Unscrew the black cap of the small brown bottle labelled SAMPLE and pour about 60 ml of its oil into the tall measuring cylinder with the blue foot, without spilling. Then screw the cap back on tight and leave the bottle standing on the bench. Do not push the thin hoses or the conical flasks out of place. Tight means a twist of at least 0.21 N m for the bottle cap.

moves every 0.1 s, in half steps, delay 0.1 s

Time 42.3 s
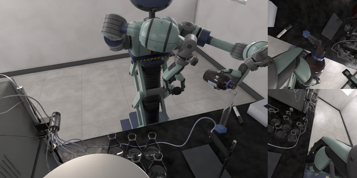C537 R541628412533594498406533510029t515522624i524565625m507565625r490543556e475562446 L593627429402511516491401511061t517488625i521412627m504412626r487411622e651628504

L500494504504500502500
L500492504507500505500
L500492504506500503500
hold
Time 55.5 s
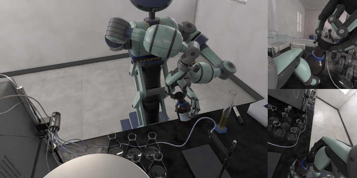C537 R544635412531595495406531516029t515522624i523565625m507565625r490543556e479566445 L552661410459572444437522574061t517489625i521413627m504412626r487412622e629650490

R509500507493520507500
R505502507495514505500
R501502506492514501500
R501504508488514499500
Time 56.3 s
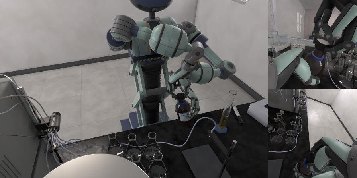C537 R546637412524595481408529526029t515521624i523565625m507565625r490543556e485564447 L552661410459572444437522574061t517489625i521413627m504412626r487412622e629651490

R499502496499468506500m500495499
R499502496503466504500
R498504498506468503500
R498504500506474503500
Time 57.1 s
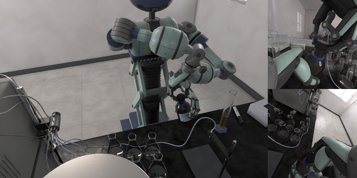C537 R546637411525597495403525508029t514521624i523565625m507565625r490543556e485567446 L552661410460572444437522574061t515489625i521413627m503412626r487412622e628651490

R501506506508534499500
R501508506508530499500
R499508506506518499500t506515497m499493498
hold
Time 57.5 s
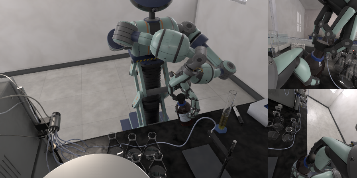C537 R546638411525597496408525531029t511521624i523564625m507566625r490543556e486570444 L552661410459572444437522574061t515489625i520413627m503412626r487412622e629651490

hold
R501506506500502500500t507516497
Lt506456487
R500504504
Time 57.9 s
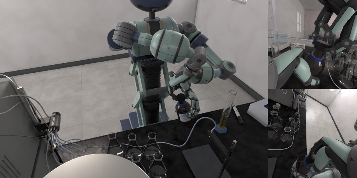C537 R546638411524597496408524532029t512521624i523564625m506565625r490543556e487570444 L551661410459572444437522574061t515489625i520413627m503412626r487412622e629651490

R495498505498502498500
R493494507497502496500
R493496509497506496500e504506499
R493500509500508498500t501517496m500496499
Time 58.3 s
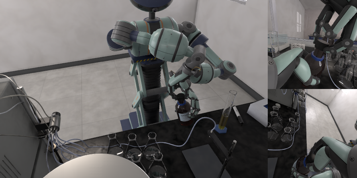C537 R545637412526596494409527533029t516521624i523564625m506564625r490543556e485569444 L551661410459572444437522574061t517489625i521413627m503413626r487412622e629650490

R497502506502508500500
R500504504502508500500
R498506504500500500500t499515497
R495504505498492500500
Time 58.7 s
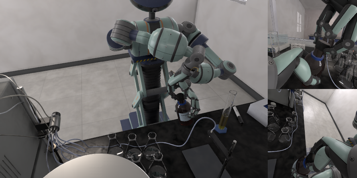C537 R545637412526596494411527538028t517521624i523565625m506564625r490543556e485568445 L551661410459572444437522574061t518489625i521413627m503413626r487413622e629651490

R497502506496486500500
R500502502496484501500
R500502502496484501500
R501504504496488500500
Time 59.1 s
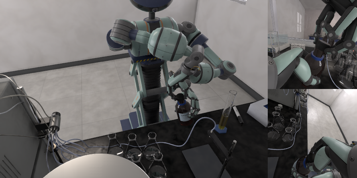C537 R545637412527596494408527528028t517521624i523565625m506564625r490543556e484568445 L551661410460572444437522574061t518489625i520413627m503413626r487413622e629651490

R499504506500498500500
R499502508502506500500t498515497i500492497
R499504506502510500500
R498506504502510500500 Lt502456487r500505500
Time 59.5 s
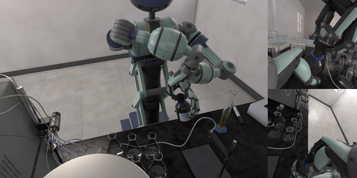C537 R545637412527596494408528527028t517521624i523565625m506564625r490543556e484568445 L551661410460572444437522574061t518489625i520414627m503413626r487413622e629651490

R498508504502506500500
R500508504502504500500
hold
hold
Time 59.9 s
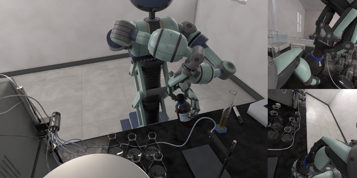C537 R545638412527596494409528532028t515521624i524564625m506564625r490543556e484568445 L551661410460572444437522574061t517489625i520414627m503413626r487413622e629651490

hold
R497500506
R497498506500502500500
R499498506502510500500
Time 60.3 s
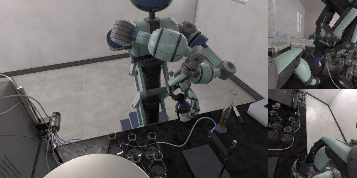C537 R545638412527596494409528532028t515521624i524564625m506564625r490543556e484568445 L551661410459572444437522574061t517489625i520414627m503413626r487413622e629651490

R499500506506518501500
R501502506506522501500
R503502508504520502500
R501502508498504504500
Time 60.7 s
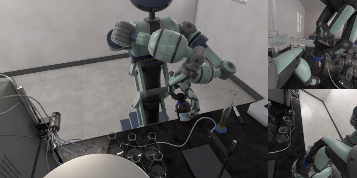C537 R546637412526596493415526545028t513521624i524564625m506565625r490543556e485569444 L551661410459572444437522574061t517489625i520414627m503413626r487413622e629651490

R501502508492488503500
R501504508487482504500
R501504506485480506500
R499506506485482508500
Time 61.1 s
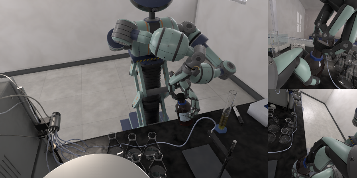C537 R546638413524596489411526536028t515521624i524564625m506565625r490543556e486568445 L551661410459572444437522574061t517489625i520414627m503413626r487413622e629651490

R500506504487486506500 Lt501456487r501505499
R500506504494498503500
R500506504500510502500
hold
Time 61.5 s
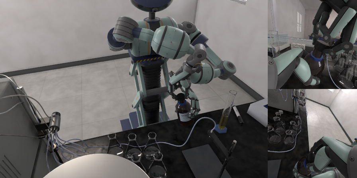C537 R546638413521596483408526528028t515521624i524564625m506564625r490543556e487566447 L552661410459572444436522574061t516489625i520414627m503413626r487413622e629651490

hold
hold
R497498506
R495492505500502502500
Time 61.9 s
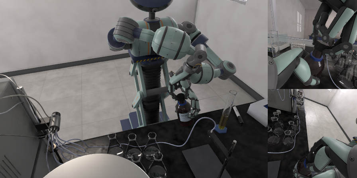C537 R546638412521596483409525532028t515521624i524564625m506565625r490543556e487566447 L551661410459572444436522574061t516489625i520414627m503413626r487413621e629651490

R495490505498502504500
R497492508495502505500
hold
R499496506
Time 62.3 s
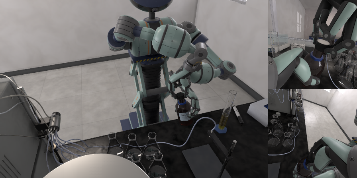C537 R545636413518597481408523533028t514521624i524564625m506565625r490543556e488565447 L551660410459572444437522574061t516489625i520414627m503413626r487413621e629651490

hold
hold
R499496508499502490500e499508494
R501496512496506481500
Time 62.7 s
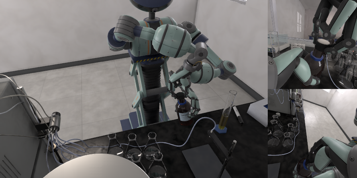C537 R546636413519596481409524533028t514522624i524564624m506565626r490543556e488565448 L551660410459572444437522574061t516489625i520414627m503413626r487413621e629651490

R499496510494510485500
R497500508495508491500 Lt503456488r500506500
R499504506
R502504502498498500500
